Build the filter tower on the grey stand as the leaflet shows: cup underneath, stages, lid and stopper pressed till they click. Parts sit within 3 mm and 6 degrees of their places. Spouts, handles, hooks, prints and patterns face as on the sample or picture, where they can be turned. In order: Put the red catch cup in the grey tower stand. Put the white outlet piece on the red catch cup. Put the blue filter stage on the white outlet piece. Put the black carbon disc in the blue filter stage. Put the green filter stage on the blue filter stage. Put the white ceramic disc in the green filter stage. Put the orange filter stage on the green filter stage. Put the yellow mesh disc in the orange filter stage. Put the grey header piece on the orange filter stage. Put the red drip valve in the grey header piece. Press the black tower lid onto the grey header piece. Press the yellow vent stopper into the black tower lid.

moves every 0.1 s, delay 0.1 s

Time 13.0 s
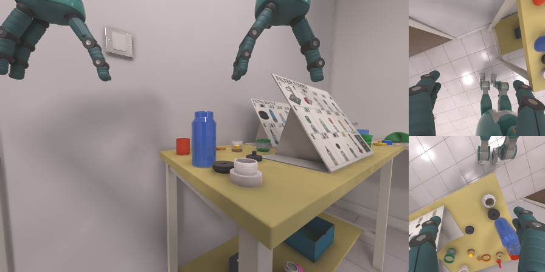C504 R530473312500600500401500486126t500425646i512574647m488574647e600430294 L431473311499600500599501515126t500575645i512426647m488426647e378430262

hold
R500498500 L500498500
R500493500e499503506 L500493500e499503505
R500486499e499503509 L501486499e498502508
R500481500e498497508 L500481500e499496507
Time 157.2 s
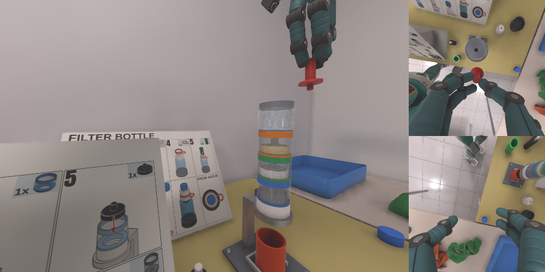C504 R585483289500600500430500571068t500457645i512542646m488542646e632446235 L535472303500600501581500559003t500511646i512488647m488493646e469433273

L484503520
L487507517
L491512512
L495517506
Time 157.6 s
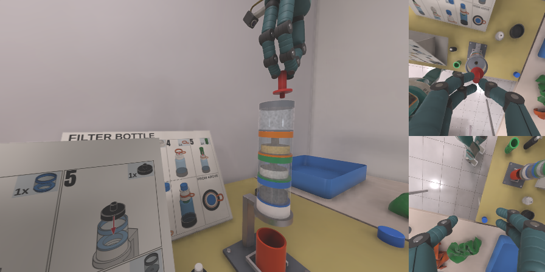C504 R585483289500600500430500571068t500457645i512542646m488542646e632446235 L530475310500600500581500559003t500511646i512488647m488493646e466435275

L499519502
L500518500
L500515500
L500512500
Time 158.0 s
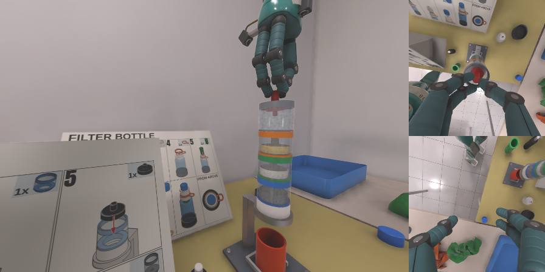C504 R585483289500600500430500571068t500457645i512542646m488542646e632446235 L529482311500600500581500559003t500511646i512488647m488493646e463439278

L500509500
L500505500
hold
hold
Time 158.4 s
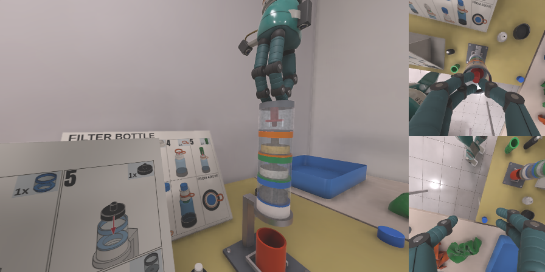C504 R585483289500600500430500571068t500457645i512542646m488542646e632446235 L529486311500600500581500559003t500511646i512488647m488493646e463440278

L501500499
L501501498
hold
hold
Lt500498500
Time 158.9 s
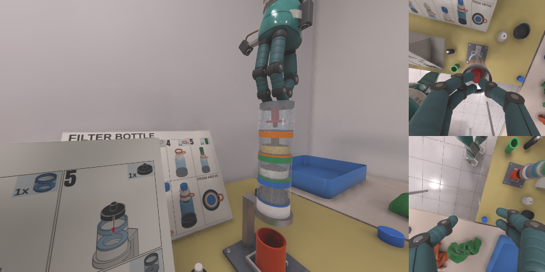C504 R585483289500600500430500571068t500457645i512542646m488542646e632446235 L529486311500600501581499559003t500511646i512488647m488493646e462440278

L499500499t500499500i500501500
Lt500501500i500499500m500499500
L500500500t500502499i500497500m500497500
Lt500503499i500496500m500496500
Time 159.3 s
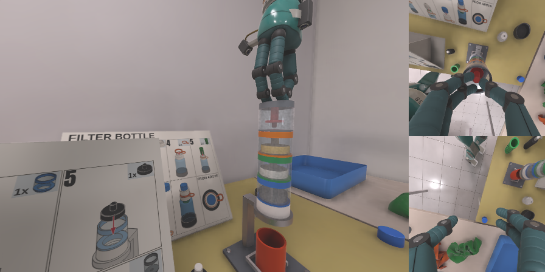C504 R585483289500600500430500571068t500457645i512542646m488542646e632446235 L529486311500600500581499559005t500513646i512487647m488494646e462440278

hold
L500499499t500502500m500496501
Li500496500m500496501
Li500496501m500496502
